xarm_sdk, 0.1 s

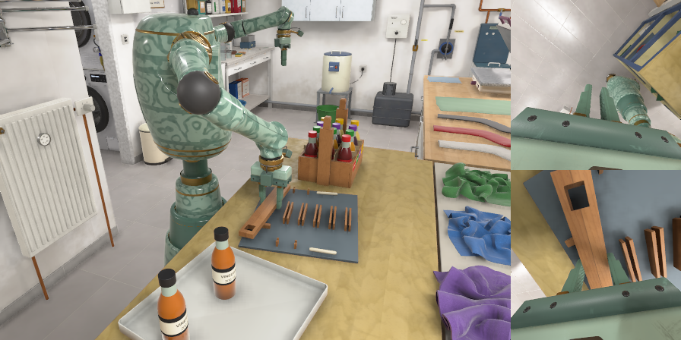R 263 -387 888, 0 0 -100, 89 -45 0, 41. L 414 494 1160, 0 0 -100, 3 -100 0, 16. Base. Camera 166 -1339 1440, 5 91 -42, 100 -6 -2
right.set_servo_cartesian([262.6, -387.5, 887.6, -179.9, 0.2, 63.0])
right.set_gripper_position(314)
left.set_servo_cartesian([414.1, 493.8, 1160.1, 180.0, -0.1, 1.5])
left.set_gripper_position(125)
base.move(0.0, 0.0, 0.0)

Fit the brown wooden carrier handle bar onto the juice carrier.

right.set_servo_cartesian([262.6, -387.1, 905.2, -180.0, 0.2, 63.0])
right.set_gripper_position(237)
left.set_servo_cartesian([414.3, 493.9, 1160.0, 179.9, -0.1, 1.6])
